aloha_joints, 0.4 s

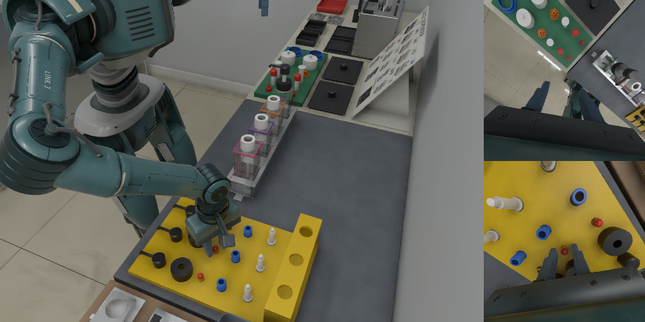R joints 82 53 -123 104 -106 54 -92, 390 -278 36, 0 -1 -100, -51 -86 1, 28. L joints 108 109 -90 135 -82 106 -126, 239 419 316, 1 1 -100, 47 -89 0, 56. Torso joints 468. Base. Camera 629 -689 740, -28 68 -68, 92 39 0
[1.880, 1.904, -1.564, 2.350, -1.440, 1.850, -2.195, 0.51, 1.437, 0.930, -2.145, 1.812, -1.857, 0.945, -1.605, 0.25, 0.468, 0.000, 0.000, 0.000]

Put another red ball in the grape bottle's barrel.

[1.880, 1.904, -1.564, 2.350, -1.440, 1.850, -2.195, 0.51, 1.438, 0.931, -2.145, 1.814, -1.857, 0.946, -1.606, 0.09, 0.468, 0.000, 0.000, 0.000]
